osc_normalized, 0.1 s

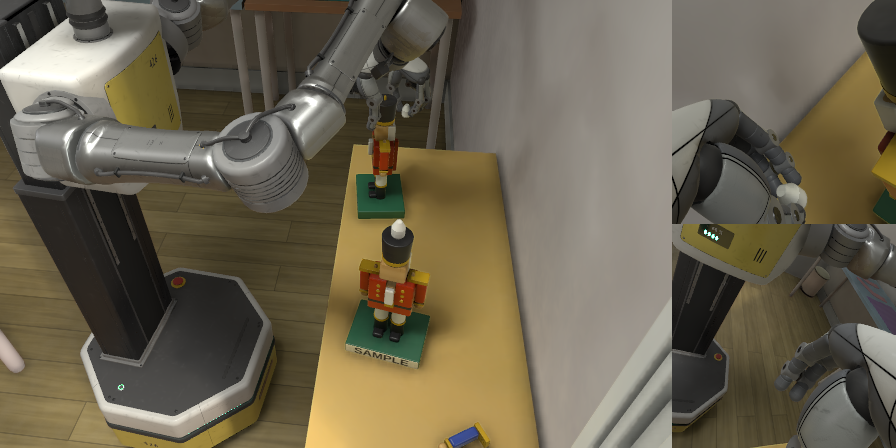R 530 31 323, 0 0 -100, -89 47 0, 59, tips 12 13 134, 26 88 135, 6 88 135, -11 44 71. L 607 297 187, 1 0 -100, -98 19 -1, 14, tips 16 -35 134, 26 -65 135, 6 -65 135, -11 -47 60. Base. Camera 689 -834 899, -16 70 -70, 98 21 -1

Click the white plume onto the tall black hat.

[0.000, 0.000, 0.000, 0.000, 0.000, 0.000, -0.15, 0.000, 0.000, 0.000, 0.000, 0.000, 0.000, 0.000, 0.000, 0.000, 0.000, 0.000, 0.000, -0.016, -0.052, 0.128, -0.006, 0.009, -0.054, 0.99, 0.000, 0.000, 0.000, 0.000, 0.000, 0.000, 0.000, 0.000, 0.000, 0.000, 0.000, 0.000, 0.000, 0.000, 0.000]
